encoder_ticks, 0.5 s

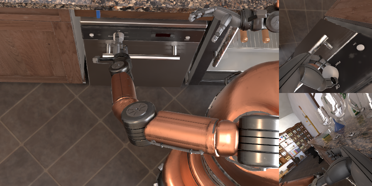R joints 49 60 21 144 -65 -59 46, 357 -44 943, 12 99 -9, 99 -13 -5, 81, tips 13 -10 103, 18 89 104, 3 90 105, -11 90 102. L joints 40 107 42 60 0 6 79, 612 53 646, 74 -67 0, 8 8 99, 30, tips 16 -17 105, 21 -60 105, 5 -60 105, -8 -34 52. Torso joints 130. Camera 112 557 1984, 21 -29 -94, -71 -71 6
2607,2725,2285,3681,1307,1372,2574,81,13,-10,103,18,89,104,3,90,105,-11,90,102,2504,3266,2531,2729,2045,2113,2949,30,16,-17,105,21,-60,105,5,-60,105,-8,-34,52,130

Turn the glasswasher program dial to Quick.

2607,2725,2285,3681,1307,1372,2574,81,13,-10,103,18,89,104,3,90,105,-11,90,102,2571,3340,2617,2788,1866,1915,2782,15,13,-45,96,18,-45,101,5,-47,101,-8,-35,48,130
